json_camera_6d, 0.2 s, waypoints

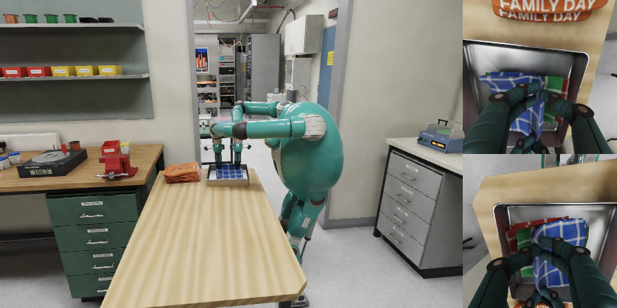R 35 63 1645, -2 93 37, 5 37 -93, 0, tips 0 -6 142, 12 7 145, -12 6 144. L -77 67 1645, 6 92 38, -6 -38 92, 0, tips 0 7 143, 12 -7 144, -12 -9 144. Base. Camera 668, -2 -95 -32
{"right": {"position": [0.035, 0.063, 1.645], "rotation": [0.998, 0.002, 0.059, 0.054, 0.372, -0.927], "gripper": 0.000, "thumb": [0.000, -0.006, 0.142], "index": [0.012, 0.007, 0.145], "middle": [-0.012, 0.006, 0.144]}, "left": {"position": [-0.077, 0.067, 1.645], "rotation": [-0.997, 0.074, -0.035, -0.061, -0.378, 0.924], "gripper": 0.000, "thumb": [0.000, 0.007, 0.143], "index": [0.012, -0.007, 0.144], "middle": [-0.012, -0.009, 0.144]}, "base": [0.000, 0.000, 0.000]}

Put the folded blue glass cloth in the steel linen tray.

{"right": {"position": [0.036, 0.070, 1.656], "rotation": [0.998, 0.002, 0.062, 0.057, 0.380, -0.923], "gripper": 0.000, "thumb": [0.000, 0.017, 0.128], "index": [0.012, -0.013, 0.134], "middle": [-0.012, -0.012, 0.135]}, "left": {"position": [-0.077, 0.074, 1.656], "rotation": [-0.997, 0.074, -0.035, -0.061, -0.384, 0.921], "gripper": 0.000, "thumb": [0.000, -0.016, 0.128], "index": [0.012, 0.011, 0.135], "middle": [-0.012, 0.011, 0.134]}, "base": [0.000, 0.000, 0.000]}
